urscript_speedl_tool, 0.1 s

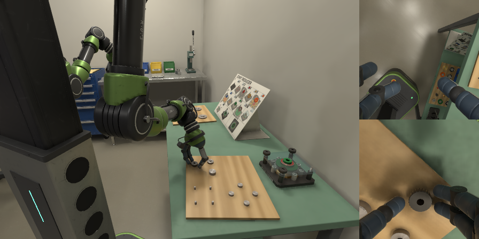R 49 486 649, 0 100 0, -71 0 70, 33, tips 0 -26 145, 12 25 146, -12 25 147. L -351 208 1110, 5 98 17, 96 -10 28, 57, tips 0 31 145, 12 -57 147, -12 -29 147. Base. Camera 515, -1 41 91, 100 3 0

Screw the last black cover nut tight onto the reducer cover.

speedl(in_tool([0.000, 0.000, 0.000, 0.00, 0.00, 0.00]), a=5) # right
rq_move(204) # right
set_thumb([0.000, 0.010, 0.000]) # right
set_index([0.000, -0.010, 0.000]) # right
set_middle([0.000, -0.010, 0.000]) # right
speedl(in_tool([0.000, 0.000, 0.000, 0.00, 0.00, 0.00]), a=5) # left
rq_move(139) # left
set_thumb([0.000, 0.000, 0.000]) # left
set_index([0.000, 0.000, 0.000]) # left
set_middle([0.000, 0.000, 0.000]) # left
set_base([0.000, 0.000, 0.00])
